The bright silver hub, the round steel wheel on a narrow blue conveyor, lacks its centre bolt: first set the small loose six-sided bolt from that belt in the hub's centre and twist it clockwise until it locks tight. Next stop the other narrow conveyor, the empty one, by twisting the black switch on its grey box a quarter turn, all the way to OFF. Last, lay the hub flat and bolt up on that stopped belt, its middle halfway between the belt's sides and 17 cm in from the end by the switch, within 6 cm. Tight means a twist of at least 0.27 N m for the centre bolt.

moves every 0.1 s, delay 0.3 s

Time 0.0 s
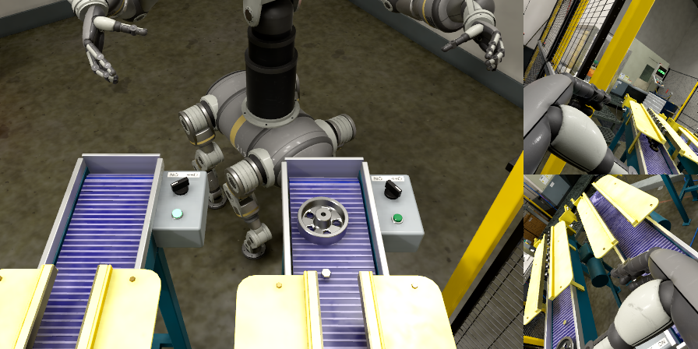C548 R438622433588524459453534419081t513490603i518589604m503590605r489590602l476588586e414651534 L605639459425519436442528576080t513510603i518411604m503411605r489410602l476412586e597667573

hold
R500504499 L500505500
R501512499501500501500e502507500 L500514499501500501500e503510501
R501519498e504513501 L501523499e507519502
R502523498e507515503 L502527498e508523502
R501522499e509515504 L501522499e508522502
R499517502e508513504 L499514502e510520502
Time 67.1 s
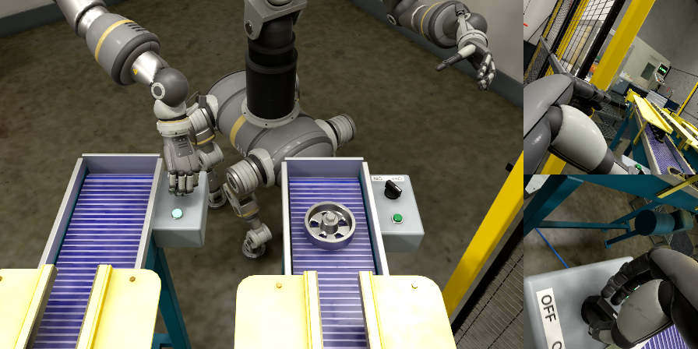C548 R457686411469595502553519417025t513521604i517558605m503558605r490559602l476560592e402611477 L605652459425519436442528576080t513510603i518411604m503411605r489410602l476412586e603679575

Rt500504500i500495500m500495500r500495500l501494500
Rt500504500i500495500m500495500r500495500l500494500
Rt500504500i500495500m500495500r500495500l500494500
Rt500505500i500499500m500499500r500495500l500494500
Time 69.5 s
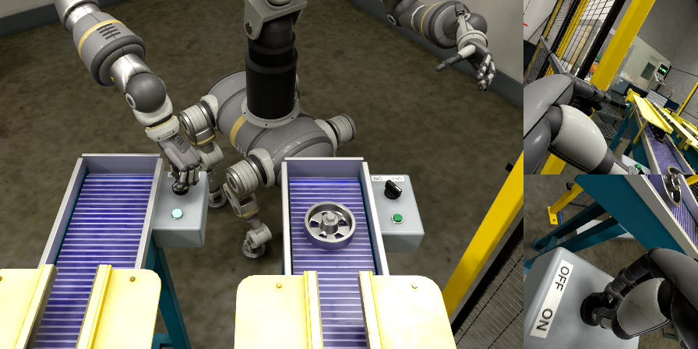C548 R457686411475595481594519471004t515532604i517550606m504547605r490544601l476544591e401610481 L605652459425519436442528576080t513510603i518411604m503411605r489410602l476412586e603679575

R499500501500482500500
R499500501500482501500
R499500501500481501500
R499500501500481500500
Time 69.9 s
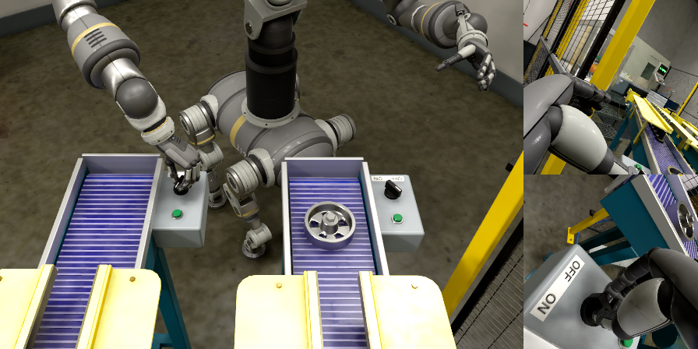C548 R457686411481595476598519495005t515531604i517550606m504547605r490543601l476544591e401610480 L605652459425519436442528576080t513510603i518411604m503411605r489410602l476412586e603679575

R498500500500481500500
R498500500500481500500t496519492m500496499r500499500
R499500500500482500500
R499500500500482501500e503504493
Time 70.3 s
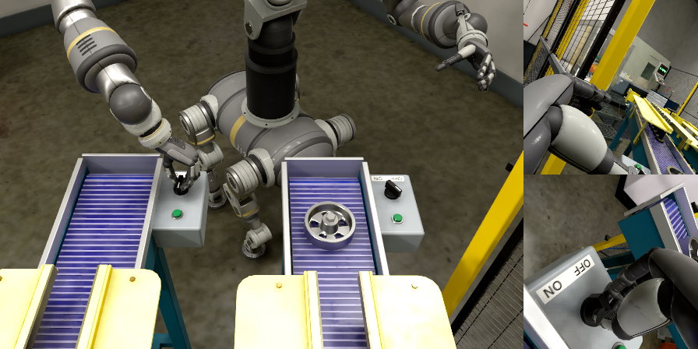C548 R456686411489595471595519526005t514531604i517550606m504547605r490543601l476544591e403610477 L605652459425519436442528576080t513510603i518411604m503411605r489410602l476412586e603679575

R499500500500483501500r500498499
R498500500500484500500
R499500500500488500500
R499500500500492501500
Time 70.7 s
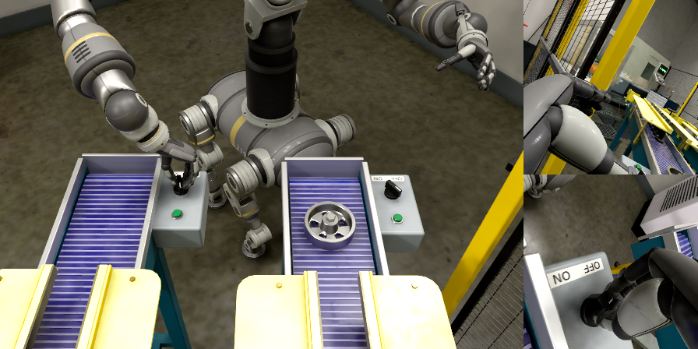C548 R456686411497595469584519550005t514531604i517550606m503547605r489543602l476544591e404612474 L605652459426519436442528576080t513510603i518411604m503411605r489410602l476412586e603678575

R499500500500496501500
R500500500500498500500
hold
hold
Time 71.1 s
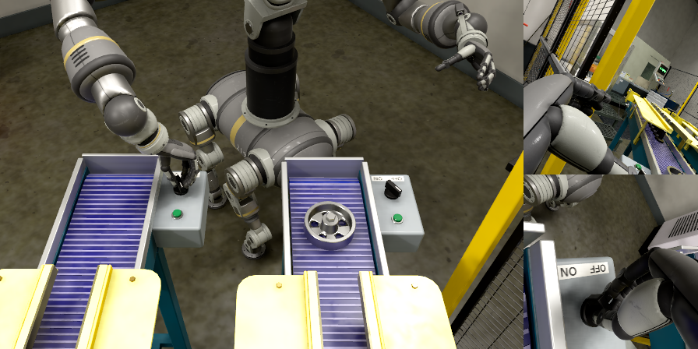C548 R456686411501595469577519561005t513531604i517549606m503547605r489543601l476544591e405611472 L605652459425519436442528576080t513510603i518411604m503411605r489410602l476412586e603678575

R499500499500495500500
R499500499500489500500
R499500499500486501500
R499500499500486501500
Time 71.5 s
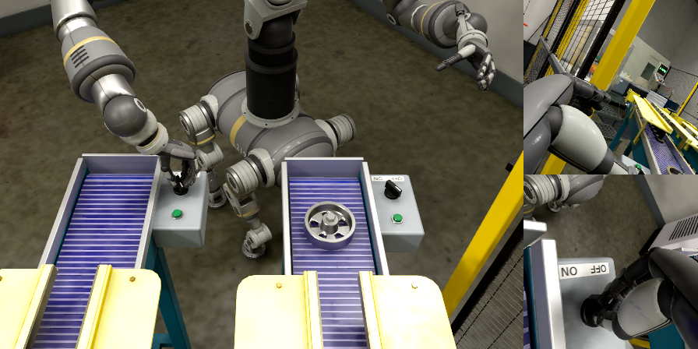C548 R456686411503595469574519564005t513531604i517549606m503547605r489543602l476544591e405611471 L605652459425519436442528576080t513510603i518411604m503411605r489410602l476412586e603678575

R499500499500487500500t496519492r501498499
R499500499500489500500
R499500500500493500500
hold
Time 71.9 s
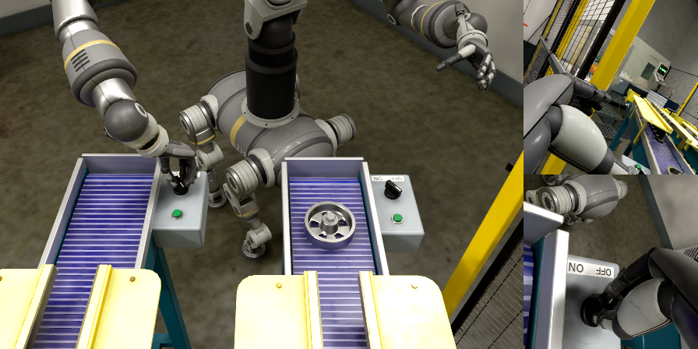C548 R456686411508595470562519576005t514531604i517550606m503547605r489542601l476544591e407611469 L605652459425519436442528576080t513510603i518411604m503411605r489410602l476412586e603678575

Rt494518492m500498499
hold
Rt496514494i500487495
Rt498505499i500496499m500499500
Rt500499500i500501500m500501500
Rr500501500l500501500
Rt500499500i500501500m500501500r500502500l500502500
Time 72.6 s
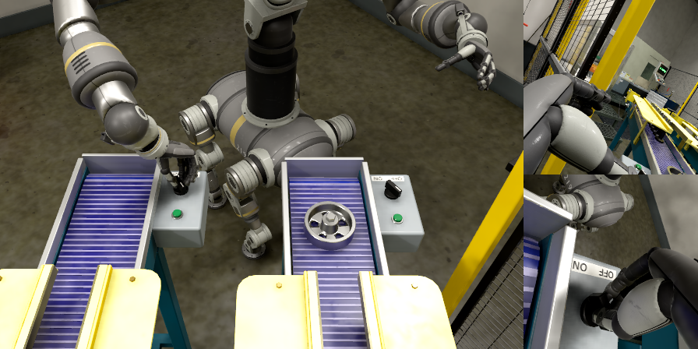C548 R456685411511595471555519581007t515530604i516552606m503547605r490541601l476544591e408611467 L605652459425519436442528576080t513510603i518411604m503411605r489410602l476412586e603678575

Rt499499500m500501500l500502500
Rt499497500i500502500m500503500r500504500l500504500
Rt499493500i501506499m500507500r500508501l500508500
Rt499492500i501507499m500509500r500512501l500512501
Rt499494500i501504499r499511501
Rt499497500i501501500r499508501l500507500
Ri501499500
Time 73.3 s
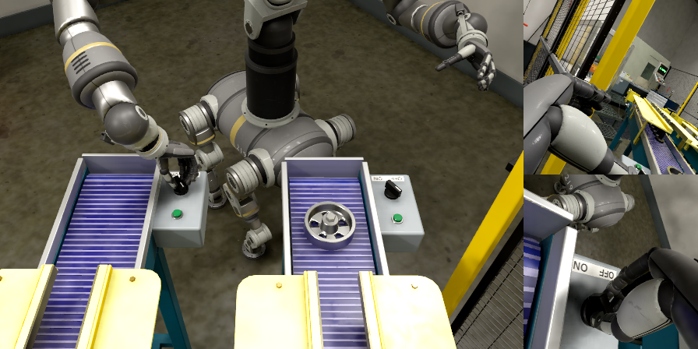C548 R456686411511595471555519581017t514525604i516556606m503552605r490548601l476550591e408611467 L605652459425519436442528576080t513510603i518411604m503411605r489410602l476412586e603678575

hold
R500496500i500499500
R500491500
R501484499500501500500l501500500
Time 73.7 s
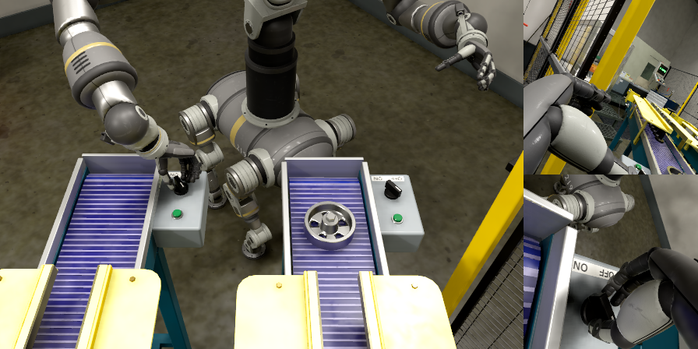C548 R456686411511595471555519581025t513521604i518559605m503558605r489558602l476559592e408611467 L605652459425519436442528576080t513510603i518411604m503411605r489410602l476412586e603678575

R502478499500502500500
R504475499501505499500
R508475499502509499500
R513478497503513498500
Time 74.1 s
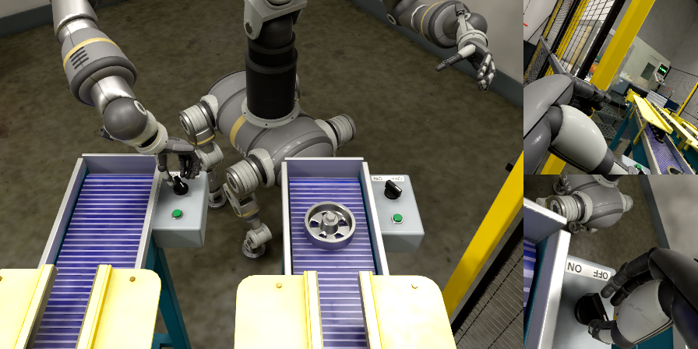C548 R456682411510595471555519581025t513521604i518558605m503558605r489558602l476560592e407611468 L605652459425519436442528576080t513510603i518411604m503411605r489410602l476412586e603678575

R515482497504515498500
R516484497505517497500
R517485496504518497500
R517486496504518497500e500503499
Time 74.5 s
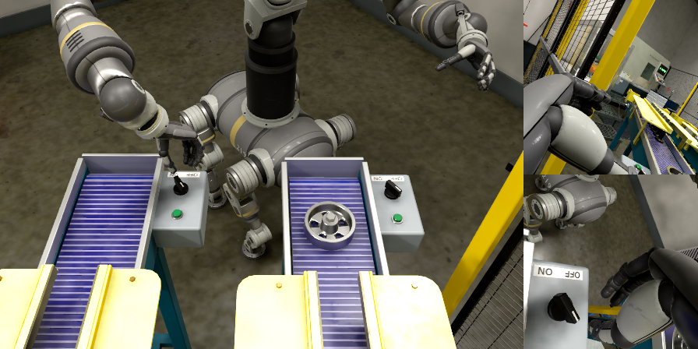C548 R460670410508596472568515572025t513521604i518558605m503558605r489558602l477559592e406610470 L605652459425519436442528576080t513510603i518411604m503411605r489410602l476412586e603678575

R518488496504517496500
R519492496503517496500
R520495496502517496500
R520497497502518495500
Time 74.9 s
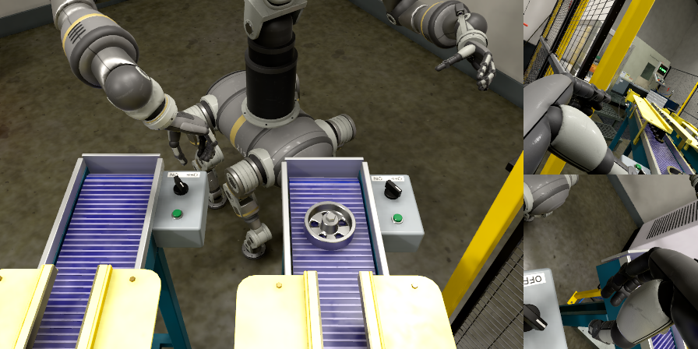C548 R466664409505597477583509555025t513521604i518558605m503558605r489558602l477559592e406610469 L605652459425519436442528576080t513510603i518411604m503411605r489410602l476412586e603679575

R520499496502518495500
R521500496501517495500
R521501496501517495500
R521501496501518495500
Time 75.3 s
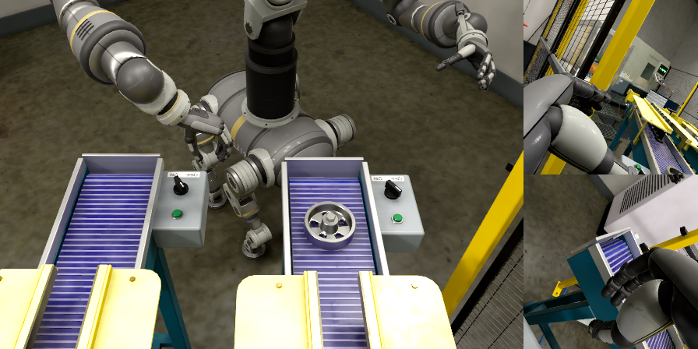C548 R476662407506598480596500527025t513521604i518558605m503558605r489558602l477559592e407610469 L605652459425519436442528576080t513510603i518411604m503411605r489410602l476412586e603679575

R521500496502518495500
R521500496502517495500
R520500496501517495500
R520500496501518495500
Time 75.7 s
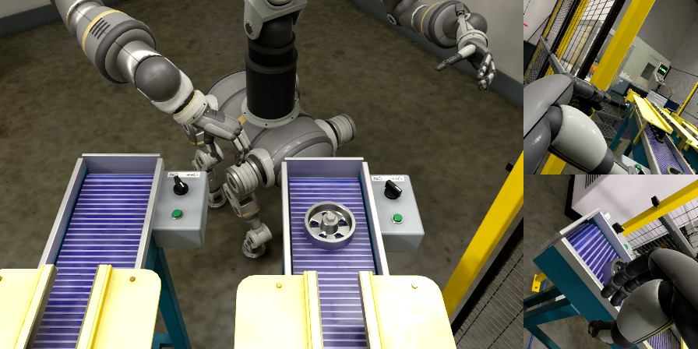C548 R486662406508598480600492501025t513521604i518558605m503558605r489558602l477559592e407610468 L605652459425519436442528576080t513510603i518411604m503411605r489410602l476412586e603679575

R521501496500518495500
R521501496500518496500
R521501497499518496500
R521500497498517495500
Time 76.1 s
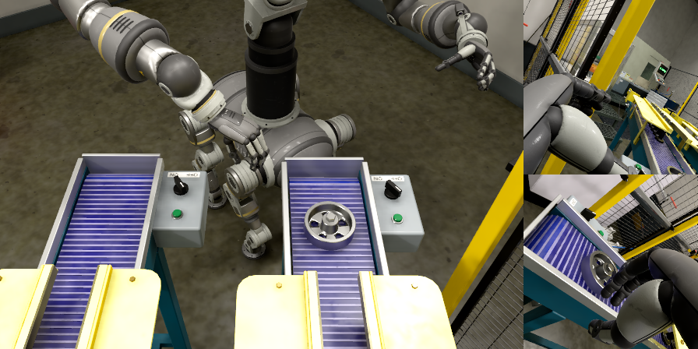C548 R493662404509597480597486478025t513521604i518558605m503558605r489558602l477559592e408609466 L605652459425519436442528576080t513510603i518411604m503411605r489410602l476412586e603679575

R521500497498517495500
R521500496498518495500
R521500496497518495500
R521500496497518495500
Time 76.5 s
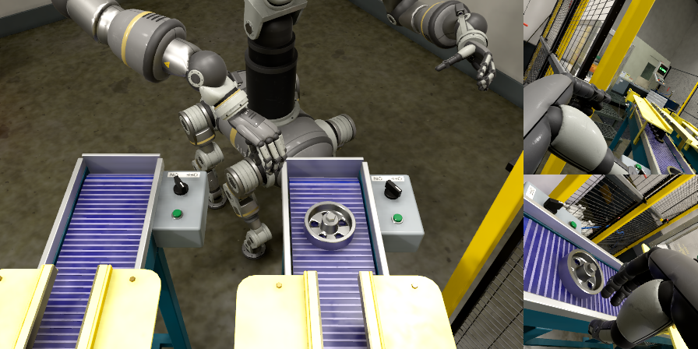C548 R504662402510596475585479451025t513521604i518558605m503558605r489558602l477559592e413609460 L605652459425519436442528576080t513510603i518411604m503411605r489410602l476412586e603679575

R521500496498519495500
R522501496498518495500e526499475
R522503496497518495500
R522507496496518496500
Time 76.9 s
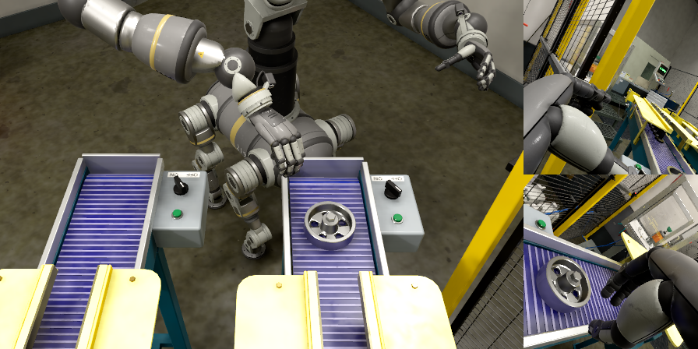C548 R512662401509595470570472434025t513521604i518558605m503558605r489558602l477559592e418610454 L605652459425519436442528576080t513510603i518411604m503411605r489410602l476412586e603679575

R522515497497517496500
R521520496497515497500
R518521497498513498500
R513517498498509498500
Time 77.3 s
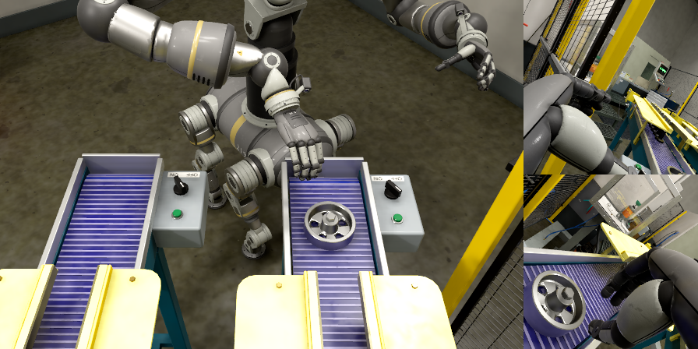C548 R522664399507593464547465419025t513521604i518558605m503558605r489558602l477559592e431610443 L605652459426519436441528576080t513510603i518411604m503411605r489410602l476412586e603679575

R508511499498505499500
R503506500
R501502500500501500500
hold
